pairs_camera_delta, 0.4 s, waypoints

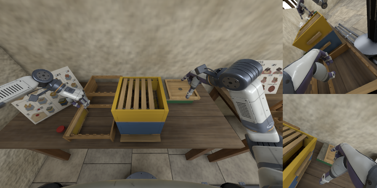R 228 -37 489, -25 55 80, 6 -82 58, 71, tips 15 -12 123, 15 103 124, 6 43 74, -10 40 66, -22 39 60. L -359 73 570, 0 70 72, -100 0 0, 27, tips 15 -25 125, 24 -68 125, 6 -68 125, -10 -40 66, -21 -39 60. Base. Head 0 46. Camera 684, 0 -70 -72

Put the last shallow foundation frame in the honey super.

R: position x=+0 y=+0 z=+0 grip=-1 thumb thumb_x=+0 thumb_y=+0 thumb_z=+0 index index_x=+0 index_y=+2 index_z=+0 middle middle_x=+0 middle_y=+0 middle_z=+0 ring ring_x=+0 ring_y=+0 ring_z=+0 little little_x=+0 little_y=+0 little_z=+0 | L: position x=-85 y=+66 z=+59 rotation rx=+0.0 ry=-0.2 rz=+0.2 grip=-1 thumb thumb_x=+0 thumb_y=+0 thumb_z=+0 middle middle_x=+0 middle_y=+0 middle_z=+0 ring ring_x=+0 ring_y=+0 ring_z=+0 little little_x=+0 little_y=+0 little_z=+0 | base forward=+0 left=+0 turn_left=+0.0
